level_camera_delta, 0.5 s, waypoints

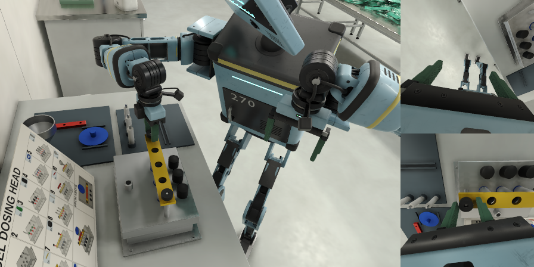R -100 624 708, 1 100 -1, 49 -1 -87, 41. L 267 490 542, 1 100 1, -86 0 52, 110. Base. Camera 1612, 6 65 75, 100 -8 0

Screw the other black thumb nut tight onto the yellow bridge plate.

R500499500499375502500 L500500500 B500500500
